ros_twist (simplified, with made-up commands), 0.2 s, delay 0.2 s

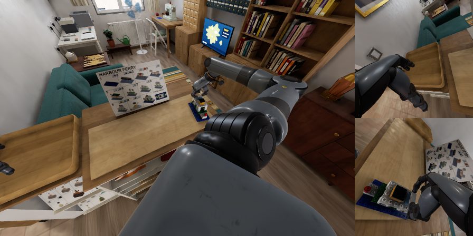R 298 -669 129, -5 -15 -99, 80 59 -13, 14, tips 17 24 109, 26 65 109, 6 44 70, -13 40 62. L 596 108 312, 0 0 -100, -100 0 0, 96, tips 17 13 122, 29 -106 123, 6 -107 125, -18 -107 121. Base. Head -58 51. Camera 91 -65 658, 34 -53 -78, -85 -53 0

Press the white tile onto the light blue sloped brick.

right_twist: {linear: {x: -0.002, y: -0.013, z: 0.003}, angular: {x: 0.00, y: 0.00, z: 0.00}}
right_gripper: {position: 0.012}
right_thumb: {thumb_x: 0.000, thumb_y: 0.000, thumb_z: 0.000}
right_index: {index_x: 0.000, index_y: 0.000, index_z: 0.000}
right_middle: {middle_x: 0.000, middle_y: 0.000, middle_z: 0.000}
right_ring: {ring_x: 0.000, ring_y: 0.000, ring_z: 0.000}
left_twist: {linear: {x: 0.000, y: 0.000, z: 0.000}, angular: {x: 0.00, y: 0.00, z: 0.00}}
left_gripper: {position: 0.096}
left_thumb: {thumb_x: 0.000, thumb_y: 0.000, thumb_z: 0.000}
left_index: {index_x: 0.000, index_y: 0.000, index_z: 0.000}
left_middle: {middle_x: 0.000, middle_y: 0.000, middle_z: 0.000}
left_ring: {ring_x: 0.000, ring_y: 0.000, ring_z: 0.000}
cmd_vel: {linear: {x: 0.000, y: 0.000}, angular: {z: 0.00}}
head: {pan: 0.00, tilt: 0.00}
